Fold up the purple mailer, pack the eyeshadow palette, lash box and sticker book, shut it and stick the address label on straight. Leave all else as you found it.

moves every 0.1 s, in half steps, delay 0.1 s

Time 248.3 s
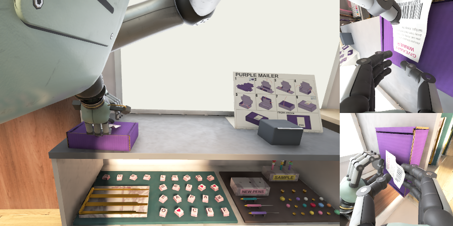C516 R445551393486569571505572431027t500480645i523519647m500525647r477521647e513464368 L446554420565576499424565503019t500518644i523482647m500482646r477482647e365474357

Rr500498500
hold
Lt500519504
hold
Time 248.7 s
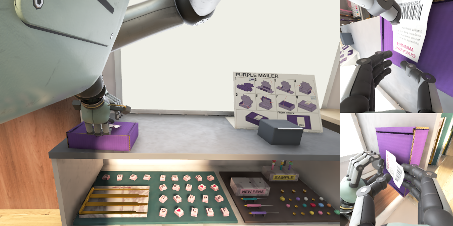C516 R445551393486569571505572431026t500480645i523519647m500524647r477519647e513464368 L446554420565576499424565503019t500518644i523482647m500482646r477482647e365474357

hold
L499498499
R500500500 L496480502t500518504
Rm500501500 L489468512499502501500
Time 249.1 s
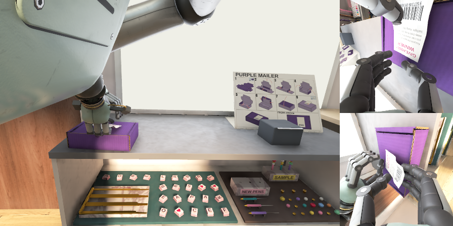C516 R445551393486569571505572431026t500480645i523519647m500524647r477519647e513465368 L447553420564577498424564503023t500523646i523482647m500482646r477482647e366473357

L484466518500504500500t500510502
R503498500500498500500 L491474513t500496499
R504498507500494500500 L496486504t500488498
R506498511500492500500 Lt500486497
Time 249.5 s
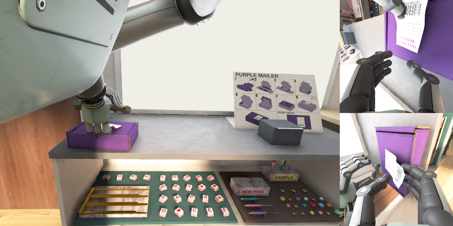C516 R445552394485569571506572431027t500480645i523519647m500525647r477519647e515464368 L444548423564577497424564504030t500530647i523482647m500482646r477482647e367469358

R506498514500492500500
R505498513500492500500
R505498513500492500500
R503498506501494501500
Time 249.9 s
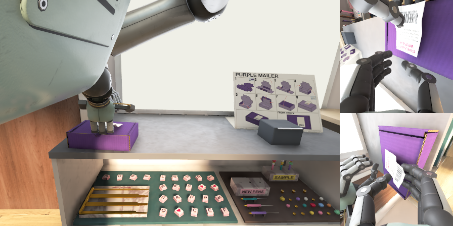C516 R446551397482569570510572431027t500480645i523519647m500525647r477519647e520462368 L444547423564577497423564504021t500521645i523482647m500482646r477482647e367469358

hold
hold
hold
hold
R501498499 L506504481e494498500
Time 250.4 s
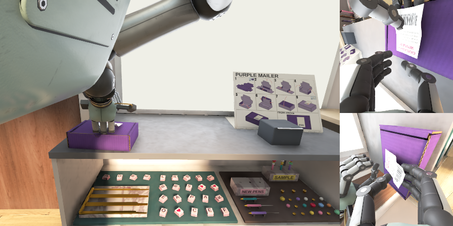C516 R446551398480569570511572432027t500480645i523519647m500525647r477519647e522461368 L444547423564577497423564504021t500520645i523482647m500482646r477482647e367469358

L513508463
L514510453
R500498497 L514510456
L510516469
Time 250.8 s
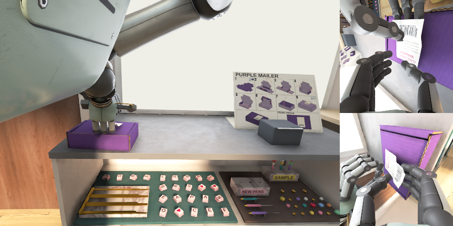C516 R446551398480569570511572432027t500480645i523519647m500525647r477519647e522461368 L446549417564577497423564504021t500520645i523482647m500482646r477482647e362470356

L505518486
L503520494
L501520496
L501518496
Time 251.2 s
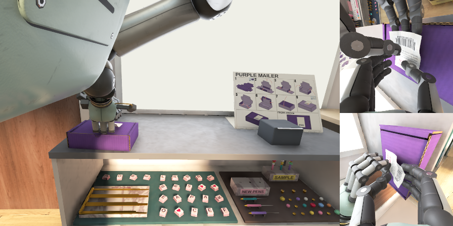C516 R446551398480569570511572432027t500480645i523519647m500525647r477519647e522461368 L447553413564577497423564504021t500520645i523482647m500482646r477482647e360473355

L501518496
L503516497
Rm500500501 Lt500507503
Lt500509504
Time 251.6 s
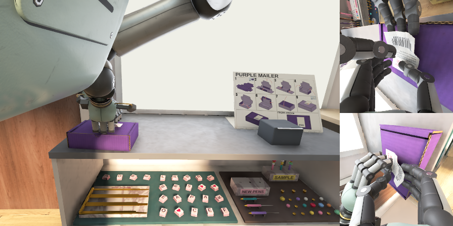C516 R446551398480569570511573432027t500480645i523519647m500524647r477519647e522461368 L447555413564577497424564504014t500513642i523482647m500482646r477482647e361474355

Lt500511504
Lt500512504
Lt500514505
Rm500500499 Lt500515505
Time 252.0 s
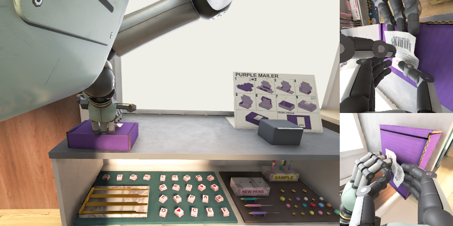C516 R446551398480569570511572432027t500480645i523519647m500525647r477519647e522461368 L447556413564577497424564504014t500513642i523482647m500482646r477482647e361474355

R501498496 Lt500516505
R501498490 Lt500517505
R500498486 Lt500518505
R499498483m500502499 Lt500519505
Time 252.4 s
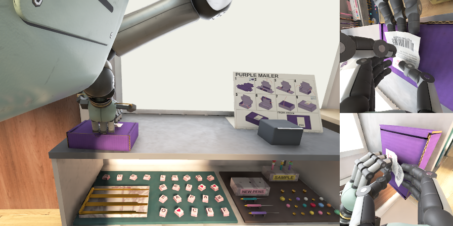C516 R446551397480568570511573432026t500480645i523519647m500524647r477519647e522461368 L447555413564576497424564504015t500514643i523482647m500482646r477482647e361474355

R499498480 Lt500520505
R501496484m500501500 Lt500521505
Rm500499500 Lt500521505
Rm500497501 Lt500521505
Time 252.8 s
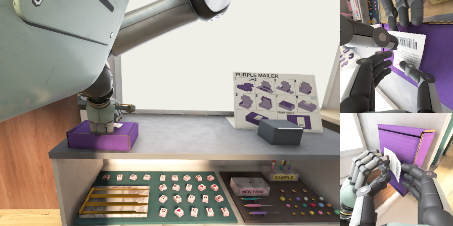C516 R446551394480569570511573432028t500480645i523519647m500525646r477519647e521462368 L447555413564576498424565504017t500516643i523482647m500482646r477482647e361474355

Rm500497500 Lt500522505
Rm500497500
R501498499499502499500m500497500 L498512496t500523505
R496488496496516496500m500497500e446492502 L493498496
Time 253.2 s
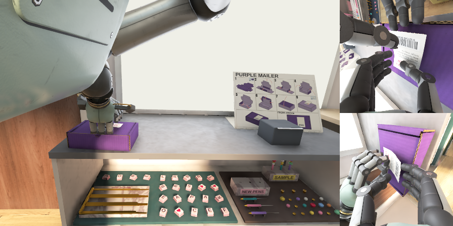C516 R446551394480569570511573432025t500480645i523519647m500522647r477519647e521462368 L447555413565576498424565504018t500517644i523482647m500482646r477482647e361474355

R491476495496532493500e394476499 L484480496
R488472510497538492500e387460493 L458476499t500520504
R493478537497532492500e418448489 L428484501t500514502
R501488561498520493500e454450490 L414496502t500505501
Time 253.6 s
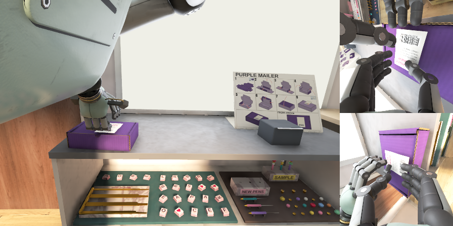C516 R445548395495571570501570429022t500480645i523519647m500520646r477519647e505457368 L444551413564577497424564504032t500532648i523482647m500482646r477482647e358471354

R504498575500508497500e493470496 L422508501t500499500
R507502575e511490502 L449518502t500496499
R507504566e520508505 L476530499t500496499
R503502547e523518505 L491530497t500498499
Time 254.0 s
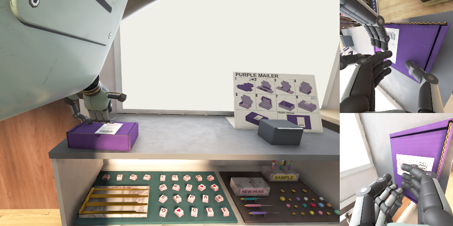C516 R445547412504572569497570428022t500480644i523519647m500519646r477519647e501451367 L428553414565576497424565504026t500525646i523482647m500482646r477482647e351471350

R502502518 Lt500502501
Lt500505502
hold
R501498499 L507508496t500508503
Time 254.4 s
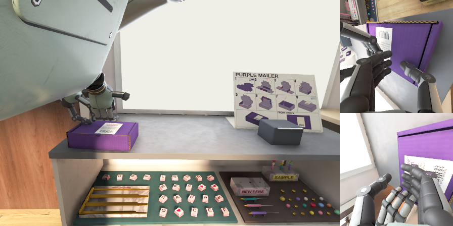C516 R445548416504572569497570428022t500480645i523519647m500519646r477519647e503452367 L426555414564577498423564504017t500517643i523482647m500482646r477482647e351471350

R503506500
R504520504 Lt500509503
R504530507
R506532508 Lt500510504
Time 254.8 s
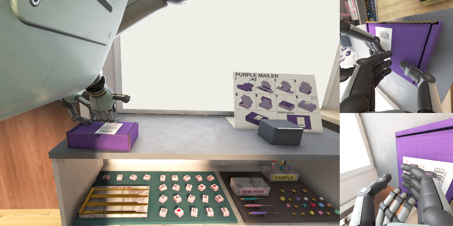C516 R445551417504572569497570428022t500480645i523519647m500519646r477519647e503454367 L426555414564577498423564504017t500517643i523482647m500482646r477482647e351471350

R504524507
R503510503 Lt500511504
R504506496
R504506487i500501500 Lt500511503
